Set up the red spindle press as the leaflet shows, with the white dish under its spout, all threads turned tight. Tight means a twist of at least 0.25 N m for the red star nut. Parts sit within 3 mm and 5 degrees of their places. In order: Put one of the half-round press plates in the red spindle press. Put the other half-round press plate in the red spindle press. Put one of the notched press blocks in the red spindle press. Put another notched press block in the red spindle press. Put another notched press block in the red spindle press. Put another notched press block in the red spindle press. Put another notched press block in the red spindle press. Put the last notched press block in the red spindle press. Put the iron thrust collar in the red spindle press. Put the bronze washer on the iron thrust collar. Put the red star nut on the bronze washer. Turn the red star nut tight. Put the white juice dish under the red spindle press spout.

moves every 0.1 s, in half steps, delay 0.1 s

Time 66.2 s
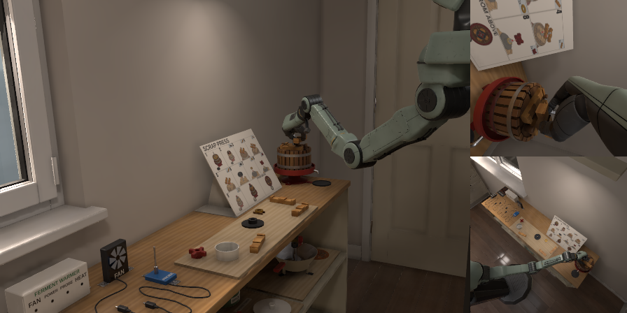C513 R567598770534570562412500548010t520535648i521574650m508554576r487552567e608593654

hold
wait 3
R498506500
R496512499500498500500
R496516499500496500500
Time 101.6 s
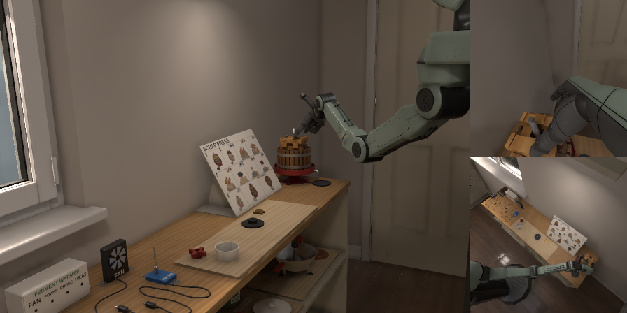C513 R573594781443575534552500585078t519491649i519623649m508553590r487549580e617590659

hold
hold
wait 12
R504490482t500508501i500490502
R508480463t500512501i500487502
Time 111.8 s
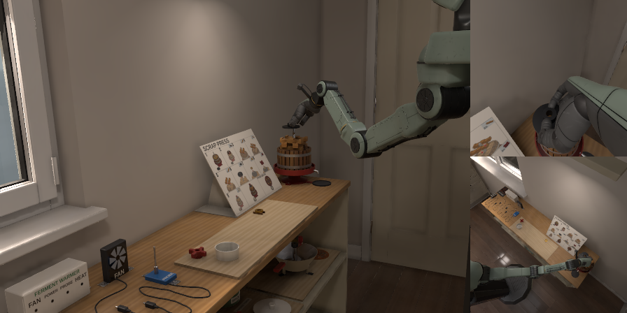C513 R559583768439579507513500599013t523533629i524577631m508554576r487551568e616586661

R519500553
R509506531
R503506513
hold
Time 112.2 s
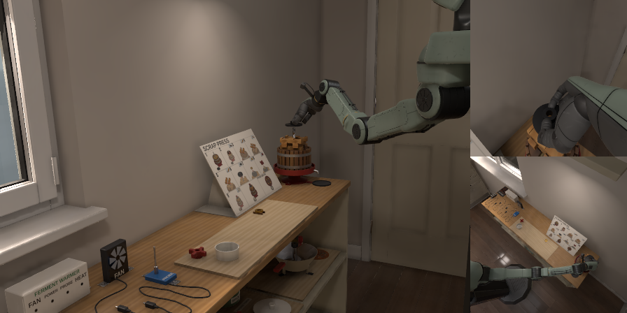C513 R563584779439579507513500599013t523533629i524577631m508554576r487551568e619574668

hold
hold
hold
hold
hold
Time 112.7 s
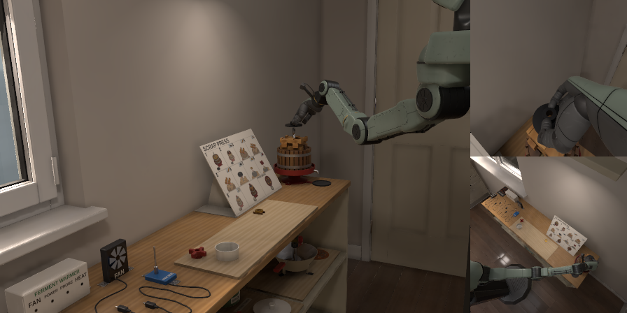C513 R563584779439579508513500599013t523533629i524577631m508554576r487551568e619575668

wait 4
R500500498
R501504496498500502500
R500508498
R500510500
R500514498
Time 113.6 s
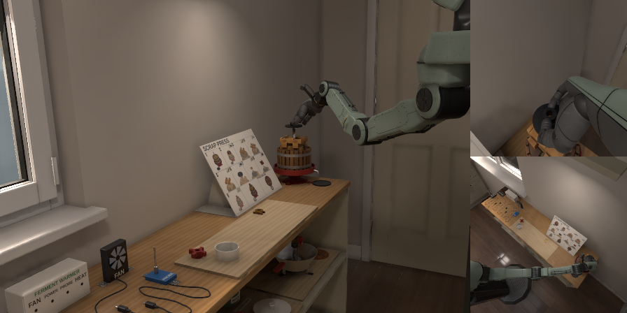C513 R563585779438578507513501599013t523533629i524577631m508554576r487551568e619575667

R500518498
R500520500
R500522500
R500526498
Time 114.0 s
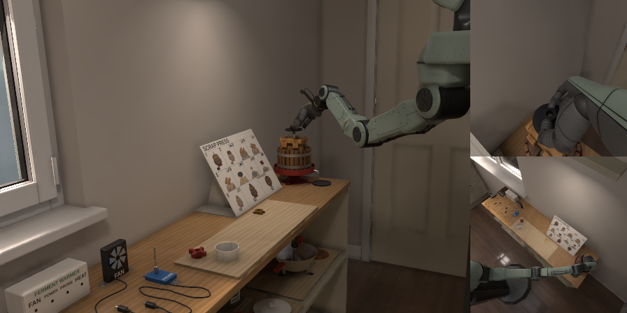C513 R563590779439579507513501599013t523533629i524577631m508554576r487551568e619577667

R500526498
R500520500
R500516500t501508497i501492497
R500512498t500503499i500497499
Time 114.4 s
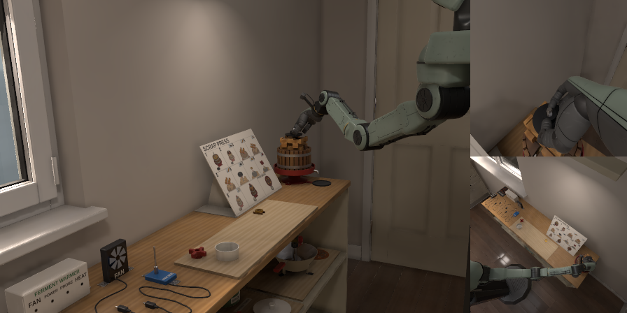C513 R563595779439579507513501599013t523533629i524577631m508554576r487551568e620580665

R500508498t500499500i500501500
hold
Rt500499500
Rt500499500i500500499
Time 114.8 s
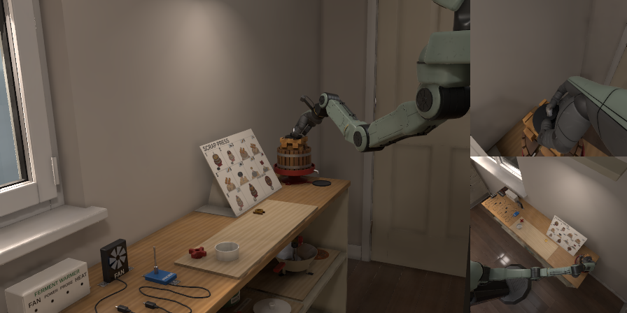C513 R563597779438578508513501599015t523532630i524579631m508554576r487551568e620581665

Rt500496500i500503499
Rt500493500i499508499m500499504r500499503
Rt500495499i499507500m500498508r500498507
Rt500499499i499503500m500498509r500497508
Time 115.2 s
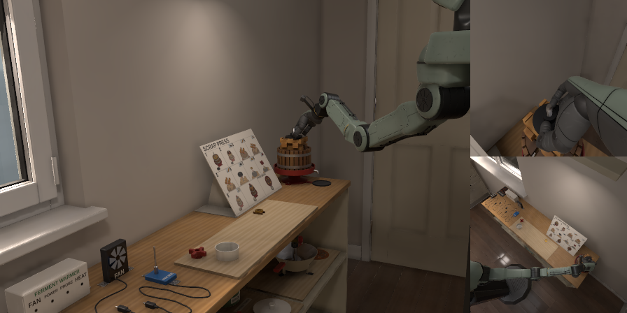C513 R563597779439579508513501599023t523527630i523584630m508554578r487551569e620581665

Rm500499508r500499507
Rt500502500m500500505r500500505
Rm500501503r500500503
R507494497m500500502
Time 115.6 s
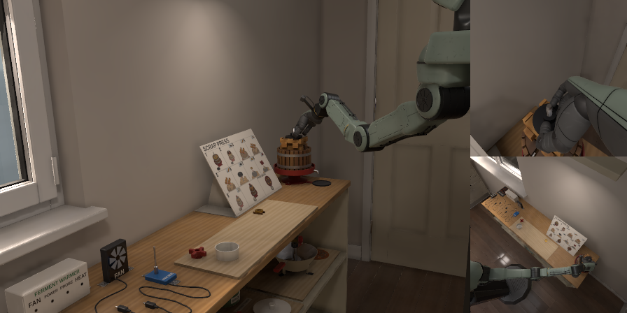C513 R563597779439579507513501599022t522527629i522585630m508552588r487549579e620581665

R521482490r500500501
R529476474t500498500i500502500m500500501
R526478448500498500500
R516492428
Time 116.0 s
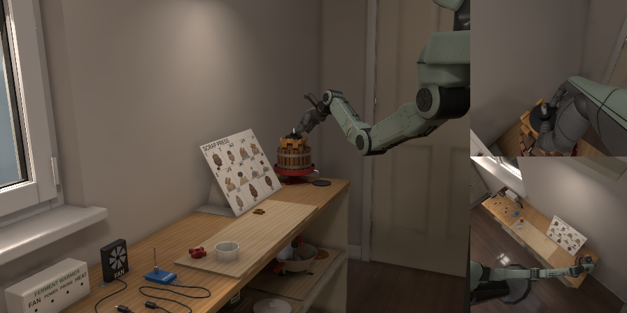C513 R567594775439579508513500599023t522527629i522586630m508552590r487549579e622584664

R499508414500496500500
R485522404
R477530403498496500500
R471534401498494500500
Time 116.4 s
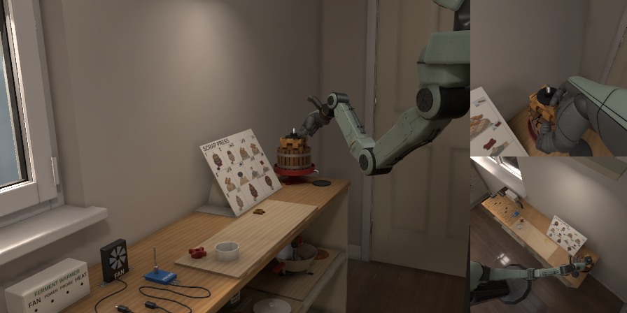C513 R566597752439579507511500599025t522526629i522587630m508552590r487549580e622604650

R467538402498494500500
R464540404
R462542405498494500500
R462542407
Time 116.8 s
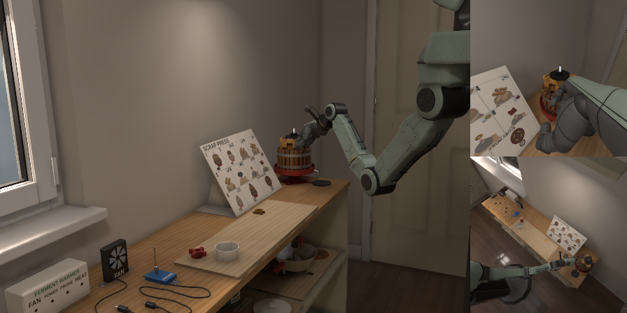C513 R559604734439579506509500600025t522526629i522587630m508552590r487549580e621614639

R462542407498494500500
R460544407
R459544409498496500500
R459544411500496500500
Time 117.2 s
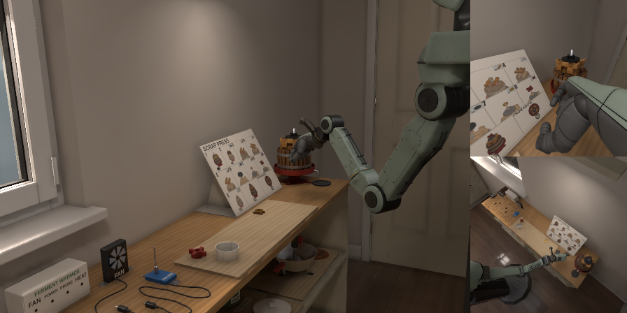C513 R551613713439579504506500600025t522526629i522587630m508552590r487549580e620624624

R459544411500494500500
R459544411
R456544412498496500500
R456544412498496500500
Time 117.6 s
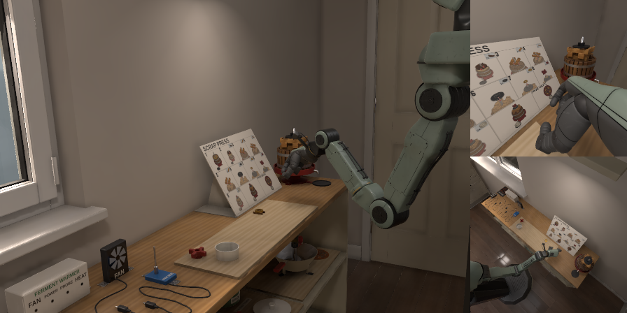C513 R540624691439579502503500600025t522526629i522587630m508552590r487549580e621633605

R458544413500496500500
R458542415500496500500
R461540419500496500500
R468534431
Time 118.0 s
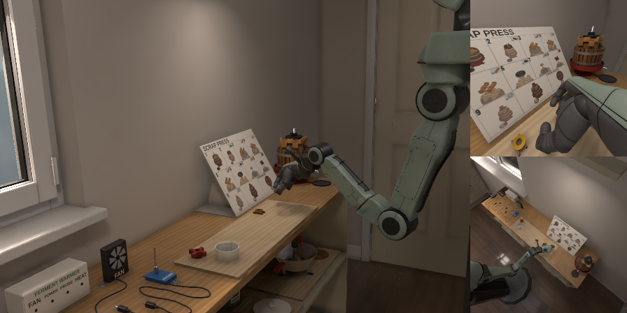C513 R532633674439579501501499600025t522526629i522587630m508552590r487549580e624635595

R478524452
R488514473
R496506489
hold
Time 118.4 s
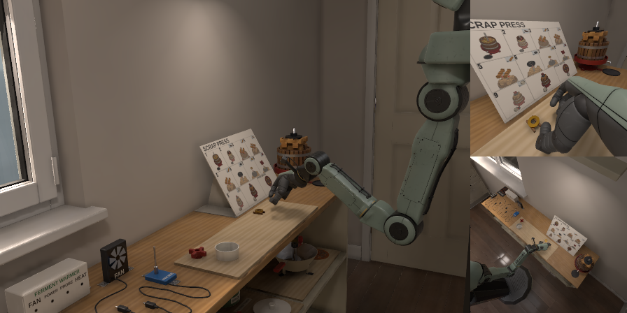C513 R528637664439579501500499600025t522526629i522587630m508552590r487549580e627637589

hold
hold
hold
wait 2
R485508501
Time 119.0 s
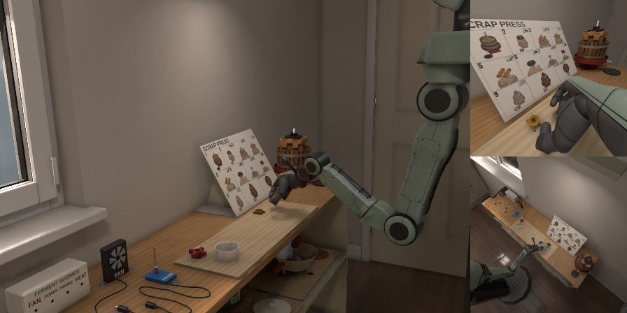C513 R528637664439579500500500600025t522526629i522587630m508552590r487549580e627637589

R471518500500500502500
R463528500
R461532499
R467528499
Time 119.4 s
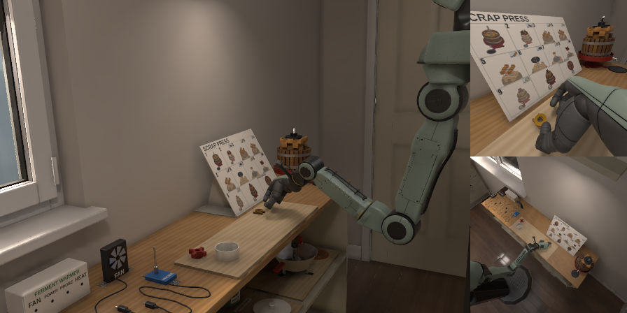C513 R521642664438579500500500600025t522526629i522587630m508552590r487549580e625637590

R480522499t500502500i500498500
R486518499t500505500i500495500
R490514500
Ri501495500
